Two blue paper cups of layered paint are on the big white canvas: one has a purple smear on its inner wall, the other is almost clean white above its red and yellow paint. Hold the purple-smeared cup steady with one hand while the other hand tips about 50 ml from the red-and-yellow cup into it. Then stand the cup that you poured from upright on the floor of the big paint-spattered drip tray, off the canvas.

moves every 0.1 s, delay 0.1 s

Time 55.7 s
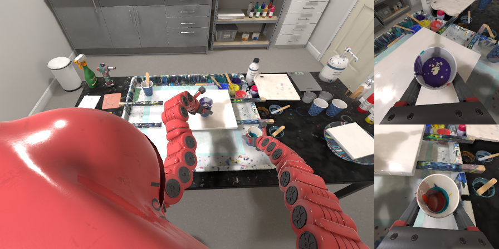C550 R586691386500571571600501500061e579615295 L527669418549571550572500430059e498628333

R500513495 L464501542501477500500
R501505497500501499500 L468504537501480499500
L478510526501485499500
L485516515
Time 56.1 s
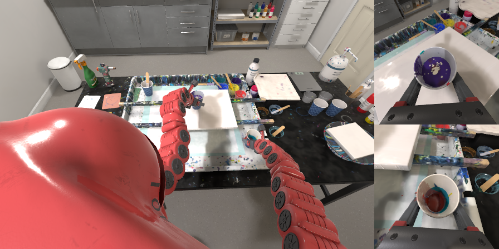C550 R587695386501571571600500499061e576623294 L517670431537571560586500448059e493627339

L493517506
L498514501
L499508500
hold
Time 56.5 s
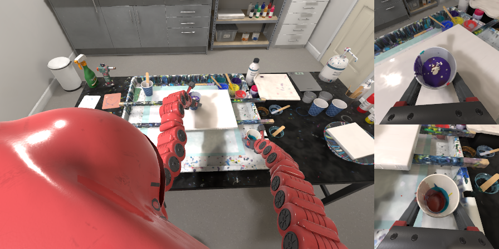C550 R587696386501571571600500498061e576623295 L515675434534570563588499453059e490629341

hold
hold
hold
hold
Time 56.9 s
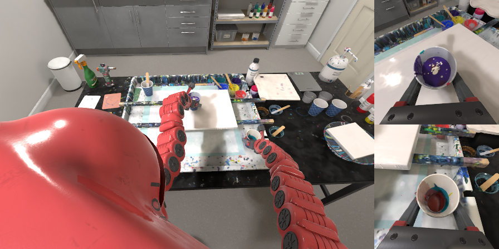C550 R587696386501571571600500498060e576623295 L514676434534570563588499453059e490630341

hold
hold
hold
R499499498500500500511 L500500499499500501521
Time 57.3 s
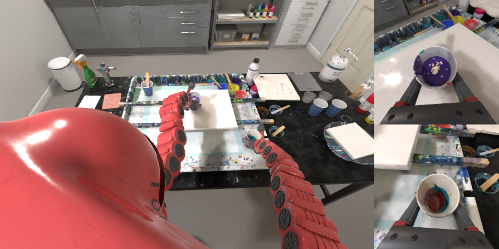C550 R587696386501571571600500498061e576623295 L514676434534570563588499453059e490630341

R499499496e497510495 L499500498
R498496491e502507489 L498496495
R498489486e506502481 L496492492
R499480480 L494484487
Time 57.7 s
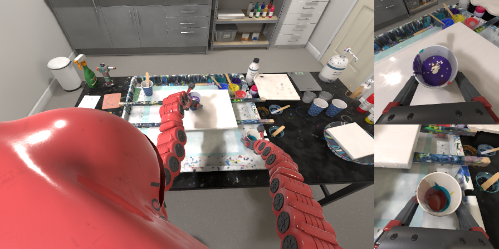C550 R586696385501571570600500499072e575624293 L514676434533571562588500453080e490629341

R499471475 L492478483
R499465472501501501500 L491476480
R500463472501502501508e482502466 L490475479
R502460477501505501500e474496475 L490473480
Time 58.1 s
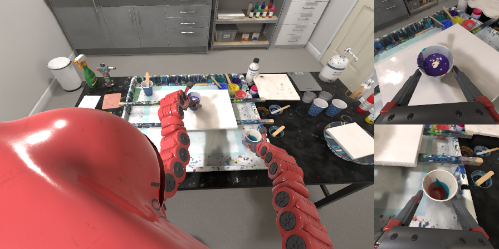C550 R585689378501571570600500498072e575626284 L511671429533571562588500453080e493629338

R504461480501507500500e469492485 L490472481
R504464482501508500500e460493492 L491472481
R505466482500508500500e456494497 L491469480
R503470481499508500500e456495501 L489463478
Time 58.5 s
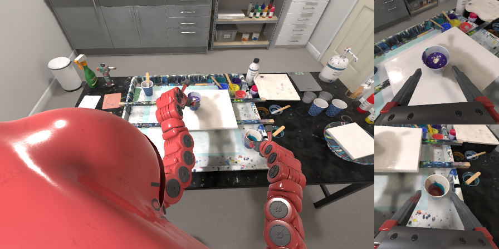C550 R586678373506570571600500492080e565625278 L509663424533571562588500453080e496627334

R501477483499506500500e466496501 L490463479
L491466481
R499493493500502500500 L495475487
R498498497
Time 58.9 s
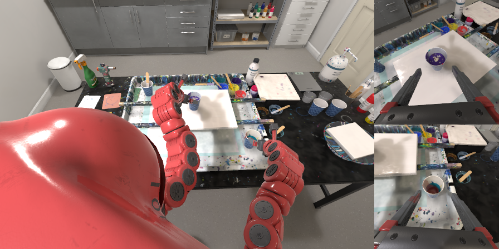C550 R587671368510570570599501485080e554623278 L506652418533571562588500453080e499623332

hold
hold
hold
L500498498
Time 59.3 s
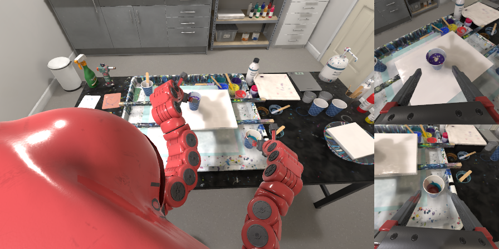C550 R587671368510570570599500485080e553623278 L505650417533571562588500453080e499621332

hold
hold
hold
L500498498
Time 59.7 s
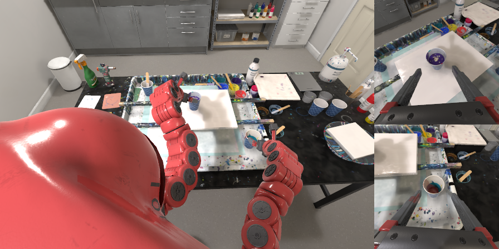C550 R587671368510570570599500485080e553623278 L505650417533571562588500453080e499621332

hold
hold
L500499498
hold
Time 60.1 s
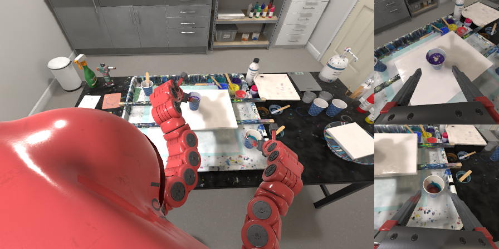C550 R587671368510570570599500485080e553623278 L505650416533571562588500453080e499621332

hold
hold
R499504501502499500500 L502504501502500500500
R499510503505497500500 L503511505504500499500
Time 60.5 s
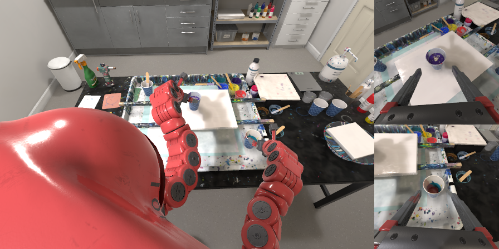C550 R587671368510570570599500485080e553623278 L505650416533571562588500453080e499621332

R498519506509495499500e508525493 L506521509507500497500e500510495
R497526508513493499500e511534489 L507530514509499496500e498523489
R496533512516491498500e519541487 L511537519511499494500
R497536515518491498500e530541485 L512542523512499494500
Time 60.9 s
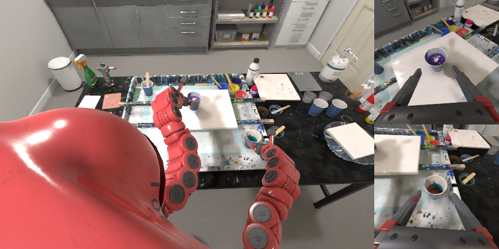C550 R586677371507564577600501490080e554628276 L507657420535566566588500453080e499625330

R498535519515493499500e542531492 L513538524
R500532521510495500500e550516501 L513531524506500497500
R502530522e548505514 L513523522504500498500
R506526521502500500500 L511518521
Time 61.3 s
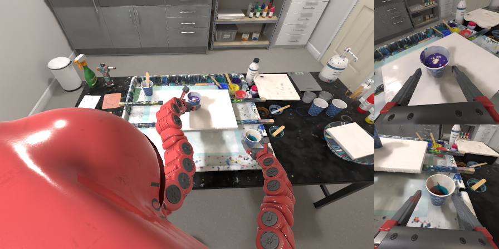C550 R584687378501551586600500499080e564639273 L511669427537559572589500454080e496634329

R508521520 L510515519
R507513519 L508512515
R504504518 L506509512
R502497513 L503505507
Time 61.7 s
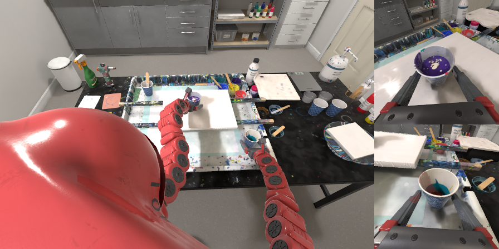C550 R585695383500551586600500499080e572640279 L514674433538558573589500454080e492635333

R502494508
R501496502501501500500
R501497499501501500497 L501498499500500500497
R499497499
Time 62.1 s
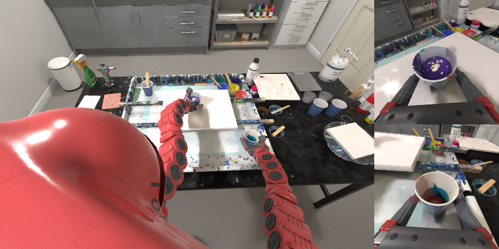C550 R586695387501550586600500499080e573639283 L514675435538557573589500454080e491635335

L500498499
R499498498500500500497 L500498499500500500497
hold
R500498498500500500497 L500498499500500500497
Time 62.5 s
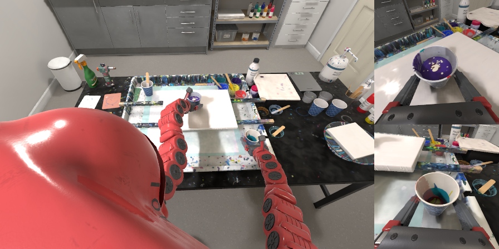C550 R586695387501550586600500498074e572639283 L515675435538558573589500454075e491635335

hold
R500497498500500500497 L500498499500500500497
hold
R499497498500500500497 L500498498500500500497
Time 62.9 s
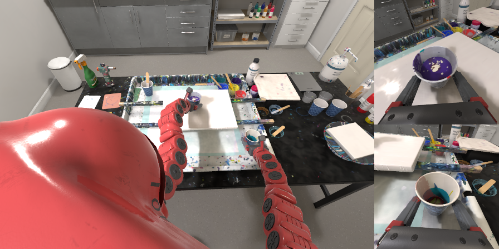C550 R586695387501550586600500498068e572639284 L515675435538558572589500454069e490635335

hold
R499498498500500500497 L500499498501500500497
hold
L500499499500500500497
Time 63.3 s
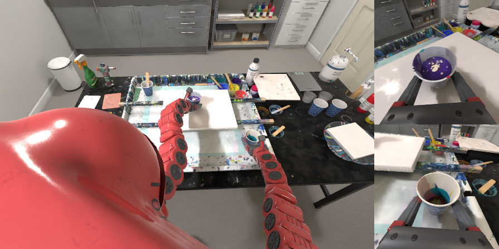C550 R586695387501550586600500498063e572639284 L515675435538557573589500454063e491635335

L500498499500500500500
R500498498500500500497
hold
L500498499500500500497
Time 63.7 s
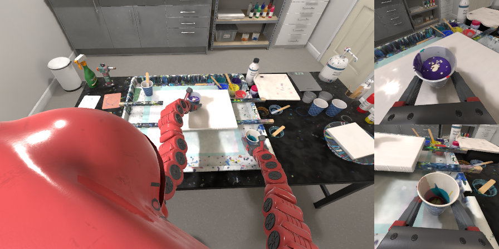C550 R586695387501550586600500498062e572639284 L515675435538557573589500454061e491635335

L500498499500500500496
L500498499500500500508
R499497498500500500497 L500497499
R499493497500499500496 L500491499500500500508
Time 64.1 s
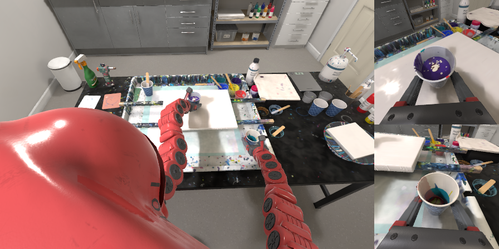C550 R586695387501550586600500498061e572639284 L515675435538558572589500454059e490635335

R499487498500500500508e502495498 L500485499
R500482498 L500480499
R500480498501500500508 L500480498
L500485498
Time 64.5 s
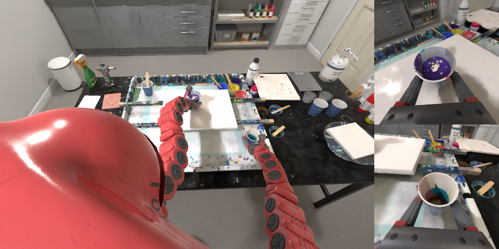C550 R586692387501551586600500498059e573638283 L514672435538558572589500454059e491634335

R500490498
hold
R499496498
hold
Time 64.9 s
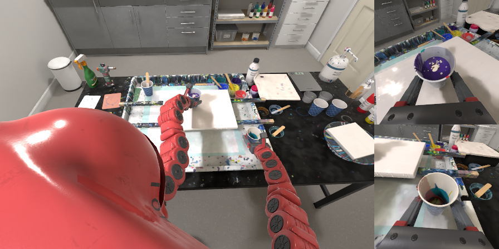C550 R586689387501550587600500499059e573636282 L514669435538558572589500454059e492633335

hold
hold
hold
hold
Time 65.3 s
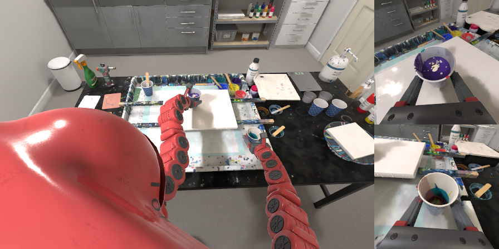C550 R586689387501550587600500499059e573636282 L515669435538558572589500454059e492633335

hold
hold
R498497498
hold
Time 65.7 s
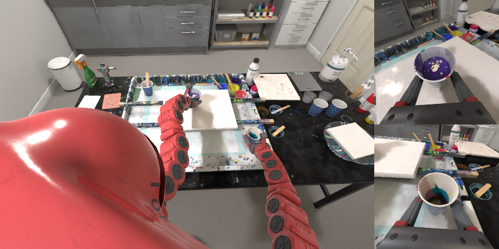C550 R586689387501550587600500499059e573636282 L515669435538558572589500454059e492633335

hold
hold
R500498497
hold
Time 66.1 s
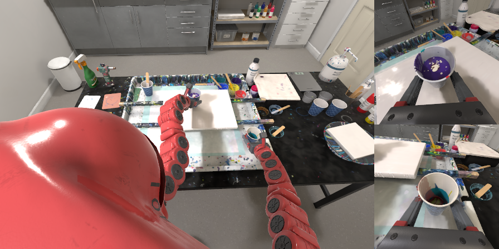C550 R586689387501550587600500499059e573636282 L514669435538558572589500454059e492633335

hold
hold
hold
R497498497500498500500 L505497495501502500500
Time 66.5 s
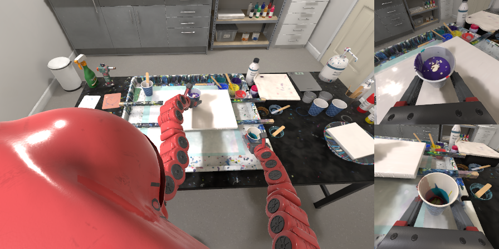C550 R586689387501550587600500499059e573636282 L514669435538558572589500454059e492633335

R493498495500496500500 L511497490501504500500
R487497494500492500500 L520496482500508500500
R481497492500489500500 L527495476500511500500
R474497490500485500500 L536493467500516501500
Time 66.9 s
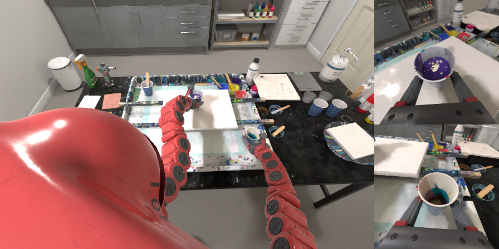C550 R584689386497550586600500503059e573637281 L518669432541558571586500450059e493633334

R470497488500483500500 L543494459500519501500
R470497488501483500500 L545494452500522501500
R472498487500484500500 L545494448499523501500
R478497490501488500500 L544494445499524501500
